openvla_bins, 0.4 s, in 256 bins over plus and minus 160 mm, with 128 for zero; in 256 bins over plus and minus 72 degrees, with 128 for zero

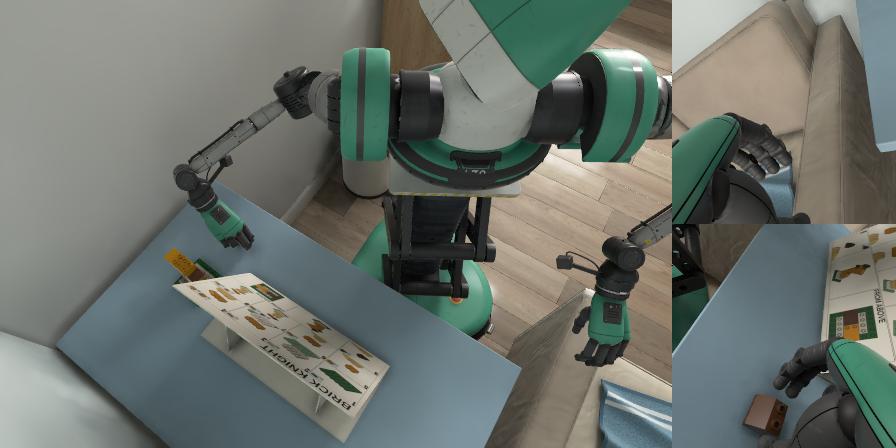R -255 31 1159, 3 46 89, 74 59 -33, 43, tips 15 18 124, 24 76 126, 7 76 125, -10 41 66, -22 40 59. L 520 253 936, 0 60 80, 14 -79 59, 46, tips 15 -17 124, 21 -77 125, 4 -78 125, -12 -78 122, -27 -80 109. Base. Camera 1782, -4 -46 -89

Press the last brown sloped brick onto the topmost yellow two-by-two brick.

129 132 136 128 128 128 34 128 139 126 128 122 127 128 122 127 128 128 127 128 128 127 128 128 128 128 128 128 122 128 128 128 128 128 128 128 128 128 128 128 128 128 128 128 128 128 128
